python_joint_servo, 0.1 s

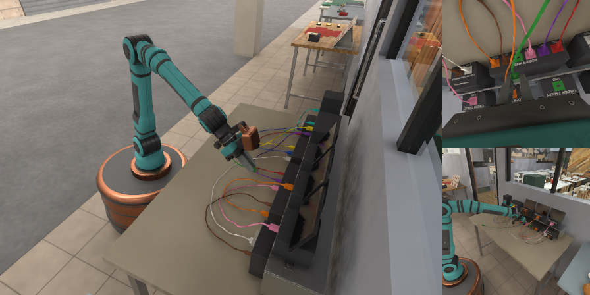R joints 37 6 101 31 31 -43, 731 -438 151, 70 -20 -68, 26 96 -1, 15. Camera 773 -1183 783, -17 79 -60, 98 22 1
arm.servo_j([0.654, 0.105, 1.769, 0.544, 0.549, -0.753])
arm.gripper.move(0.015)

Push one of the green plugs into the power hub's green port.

arm.servo_j([0.640, 0.181, 1.733, 0.621, 0.536, -0.847])
arm.gripper.move(0.000)
